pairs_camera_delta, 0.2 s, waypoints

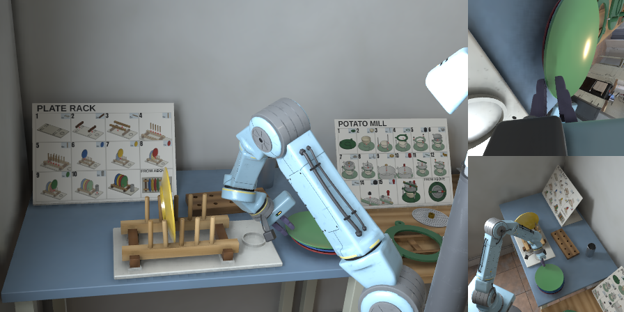R 138 200 1420, 64 61 46, 73 -67 -13, 14. Camera 1638, 6 -91 -40

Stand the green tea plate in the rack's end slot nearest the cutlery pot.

position x=+0 y=+0 z=+0 rotation rx=+0.0 ry=-0.1 rz=+0.3 grip=+9
